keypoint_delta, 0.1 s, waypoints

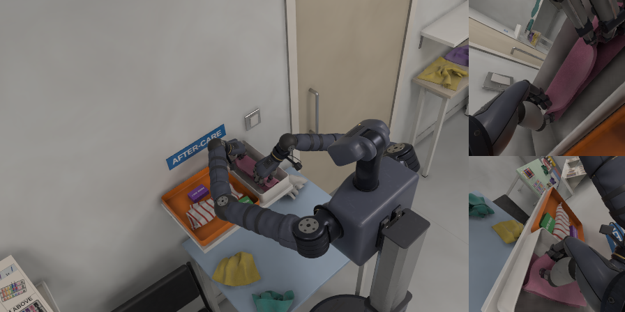R -45 1394 1198, -10 98 18, -87 0 -49, 11, tips 15 35 124, 21 61 125, 4 61 125, -13 60 122, -28 62 109. L -169 1394 1350, -19 93 32, -86 0 -52, 14, tips 15 -32 125, 21 -62 125, 4 -62 126, -12 -62 121, -27 -63 109. Base. Camera 1763, -9 71 70, 99 13 0

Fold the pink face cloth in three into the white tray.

R499498498508500505488500495t500493500i501505501m500505501r500506500l501506500 L496498497493500498507500506t500505500i500496500m500496500r500496500l500495500 B499500500
